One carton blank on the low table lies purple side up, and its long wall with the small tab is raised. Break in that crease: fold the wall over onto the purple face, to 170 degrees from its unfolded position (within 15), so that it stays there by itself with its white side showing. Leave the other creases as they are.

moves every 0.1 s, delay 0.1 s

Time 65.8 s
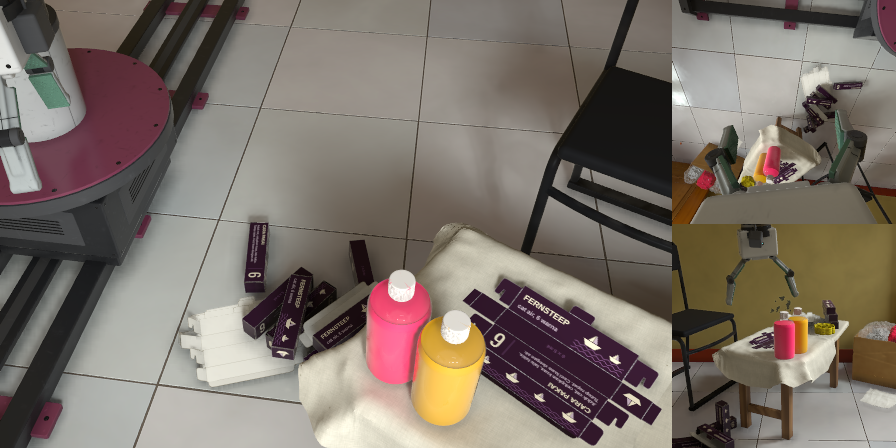C546 R425609380508599494489507599126e400447429

hold
R506500500500497500500
R515500500499492500500
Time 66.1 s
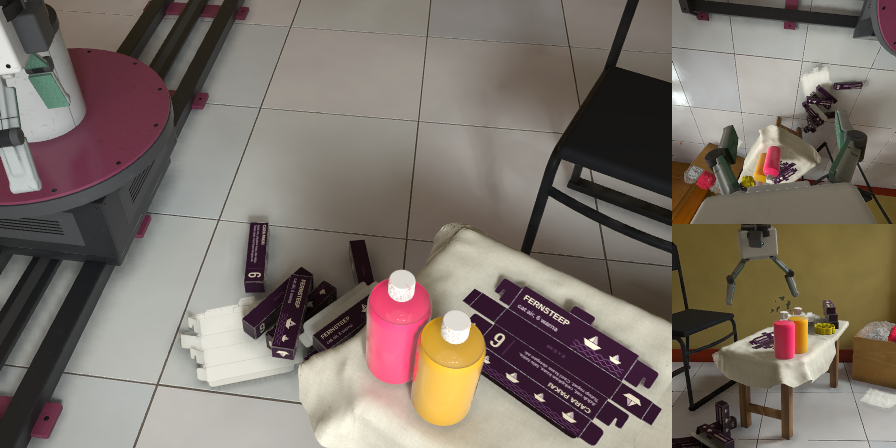C546 R425609380508599494489507599126e400447429

R528500500497485501500
R539500500494478501500
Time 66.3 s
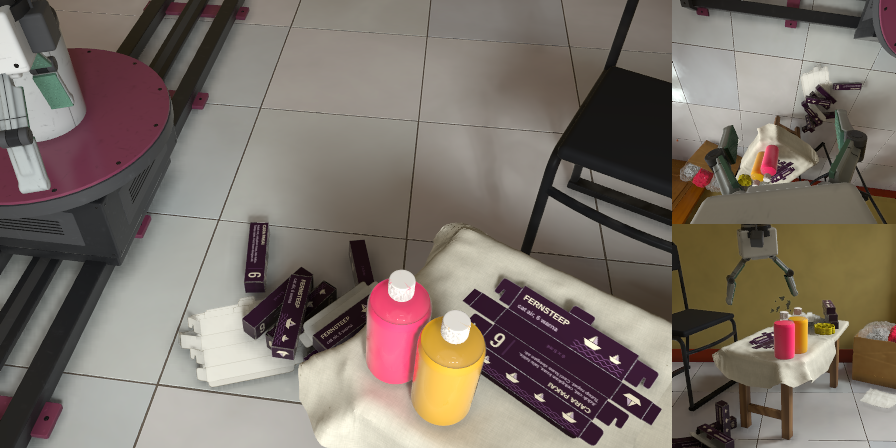C546 R427609380509599494484508598126e401447429

R549500500491473500500
R557500500489469499500
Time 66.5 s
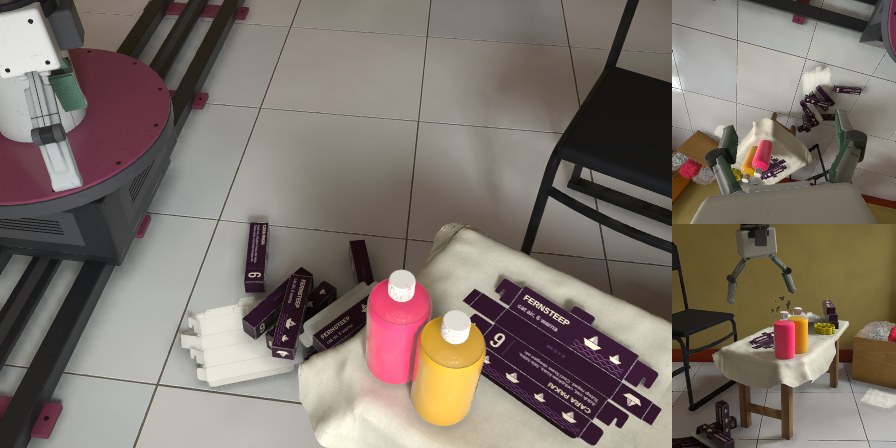C546 R434609380509599491472511595126e404448430

R561500499487468498500
R563500499485467498490
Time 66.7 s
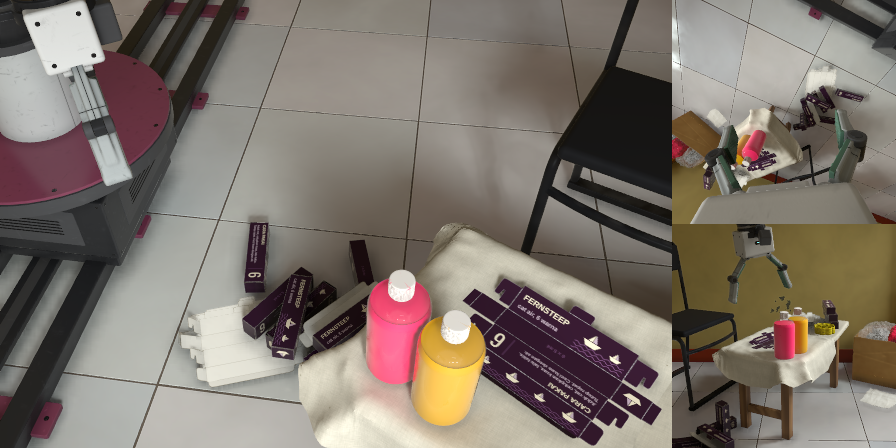C546 R443609380511599487456517588126e408448432

R564500499484467498500
R566500500483467498476
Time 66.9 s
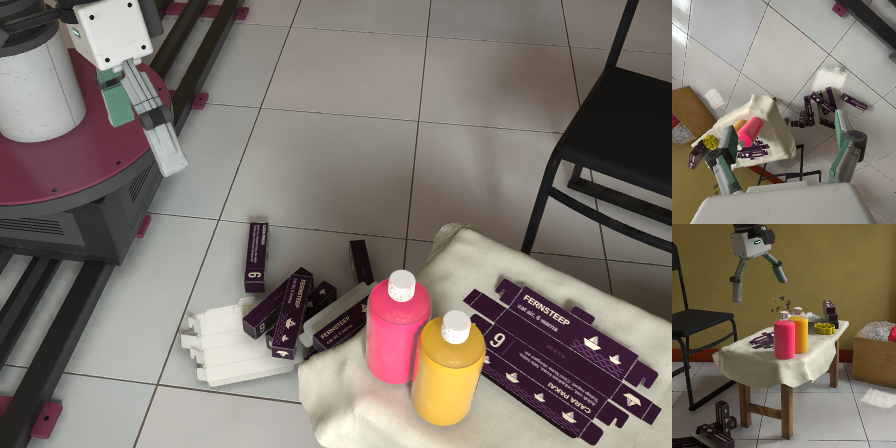C546 R453609380515597481440524577124e413449434

R568500500484467498500
R570500500485467499480
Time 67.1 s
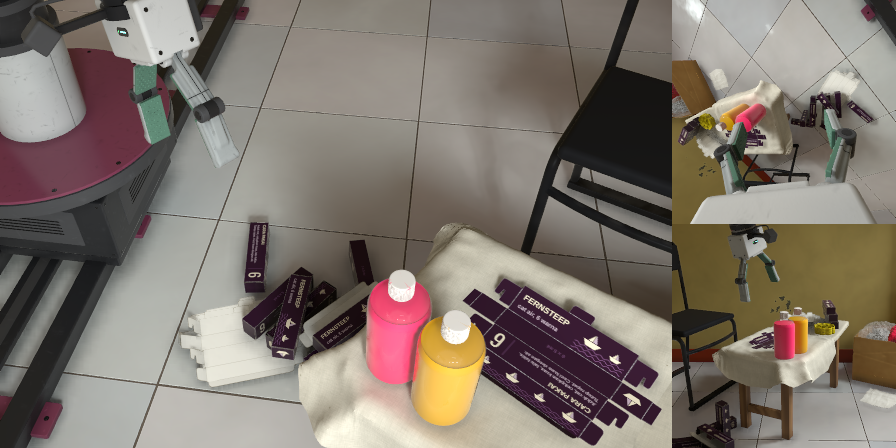C546 R464609380520595475427531561102e418451436

R572501500487466501500
R575502500489466503477
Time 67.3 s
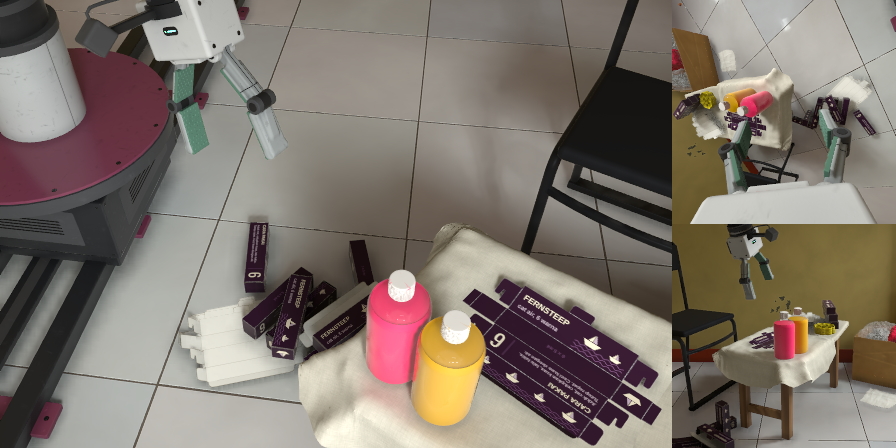C546 R476609380525593472417536544090e423452438

R576503501491466505500
R576503501492467505478
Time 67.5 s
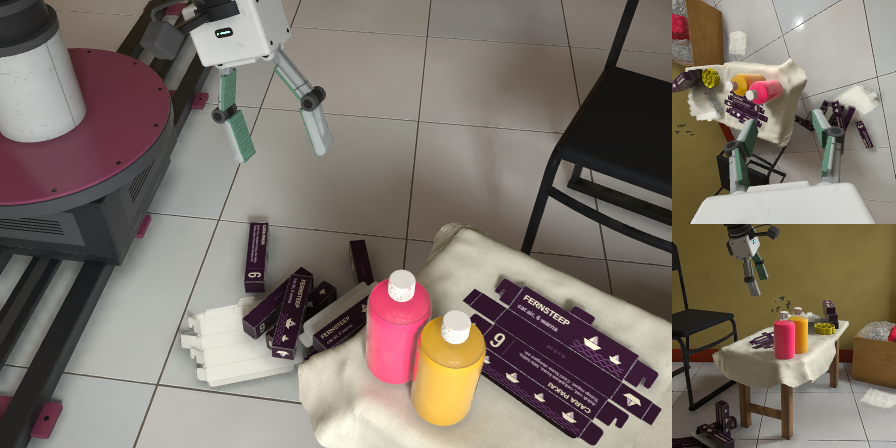C546 R488610379528592471410536525075e428455439

R576504501493467505500
R576504501492468505477
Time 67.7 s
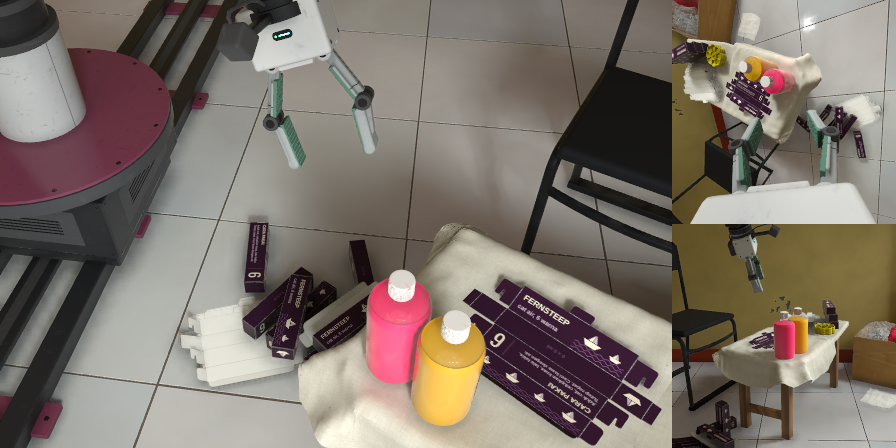C546 R500610380530591473406533506061e432458441

R576506501492468505500
R576507501491468505491
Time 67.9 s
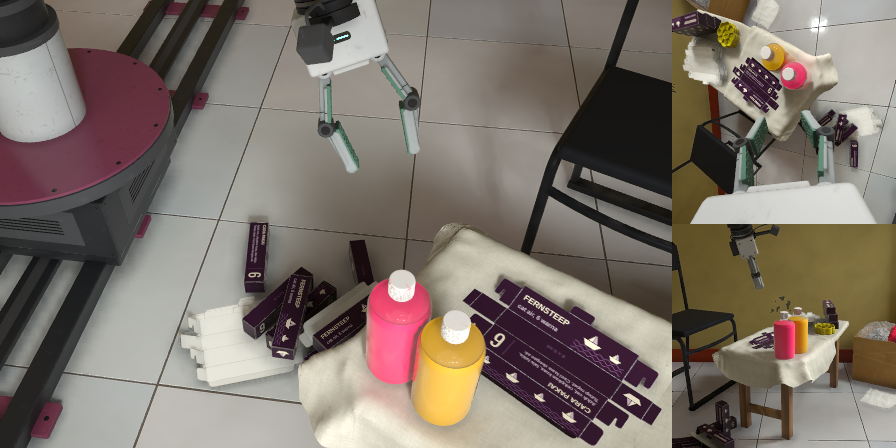C546 R513611380532591475405530487046e437461442

R575509500491468505500
R575510501490468505500
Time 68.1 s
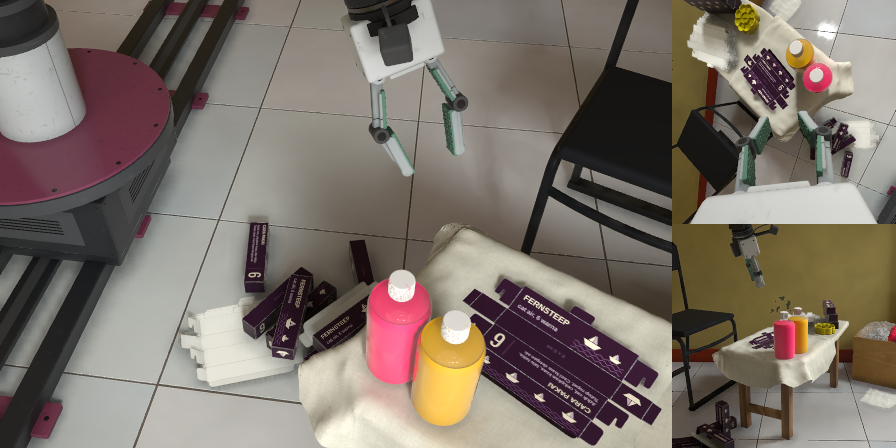C546 R525612380533591476408526469043e442466443

R574513500489469505500
R574517501489469505500
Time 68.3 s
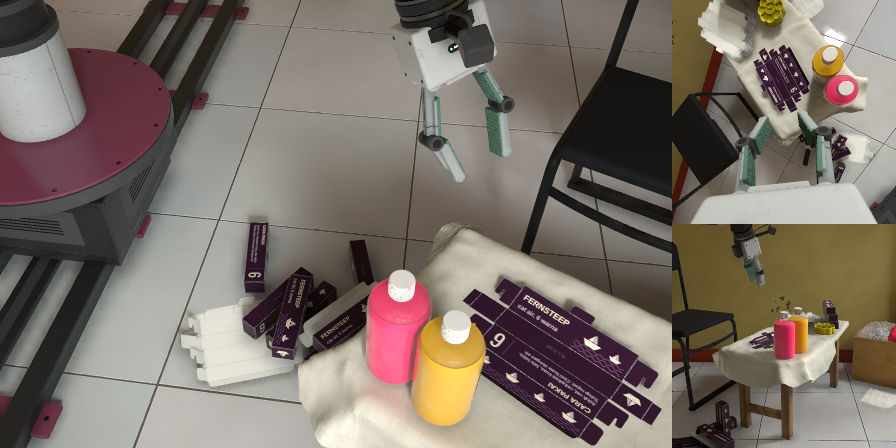C546 R538614380535591478415520451043e446472444

R567521500489472505500
R558523500490475505500
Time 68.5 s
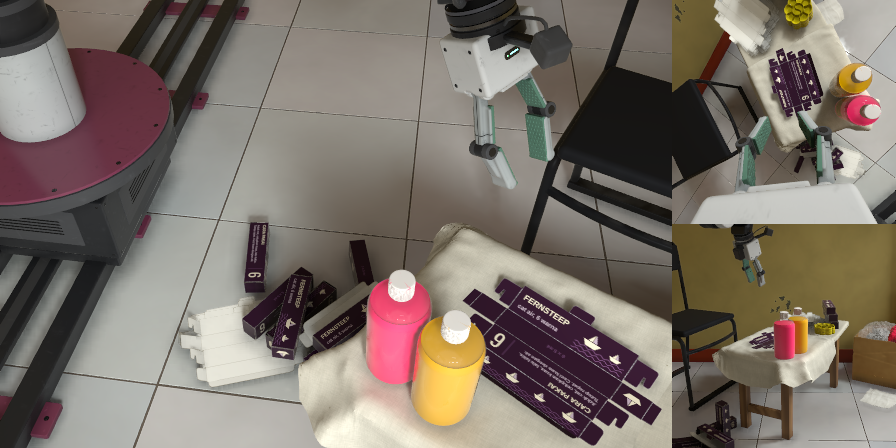C546 R550617380535591478424514436043e451479444

R543523500492480504500
R529521499494485503500
